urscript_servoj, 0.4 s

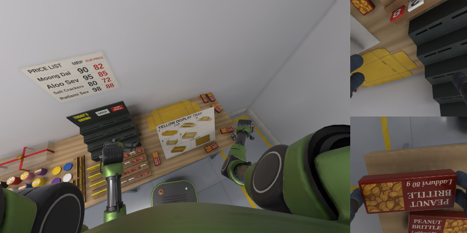R joints 38 11 67 -30 -49 -129, 442 -560 46, 0 0 -100, -26 97 0, 100, tips 0 -59 146, 12 58 147, -12 58 147. L joints 3 -28 134 -26 -66 -103, 401 251 246, 44 -21 -87, 39 92 -3, 104, tips 0 61 145, 12 -60 147, -12 -60 147. Torso joints 814. Base. Camera 100 -9 985, 52 -6 -85, -12 -99 0
servoj([0.6713, 0.1919, 1.1764, -0.5298, -0.8499, -2.2508]) # right
rq_move(53) # right
set_thumb([0.000, -0.059, 0.146]) # right
set_index([0.012, 0.058, 0.147]) # right
set_middle([-0.012, 0.058, 0.147]) # right
servoj([0.0599, -0.4961, 2.3378, -0.4504, -1.1555, -1.7980]) # left
rq_move(45) # left
set_thumb([0.000, 0.061, 0.145]) # left
set_index([0.012, -0.060, 0.147]) # left
set_middle([-0.012, -0.060, 0.147]) # left
set_torso([0.814])
set_base([0.000, 0.000, 0.0000])

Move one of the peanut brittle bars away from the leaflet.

servoj([0.6613, 0.2186, 1.0773, -0.5705, -0.7928, -2.1875]) # right
rq_move(84) # right
set_thumb([0.000, -0.045, 0.147]) # right
set_index([0.012, 0.045, 0.148]) # right
set_middle([-0.012, 0.046, 0.148]) # right
servoj([0.0598, -0.4948, 2.3368, -0.4504, -1.1560, -1.7981]) # left
set_thumb([0.000, 0.061, 0.146]) # left
set_index([0.012, -0.060, 0.146]) # left
set_middle([-0.012, -0.060, 0.146]) # left
set_base([0.000, 0.000, 0.0001])
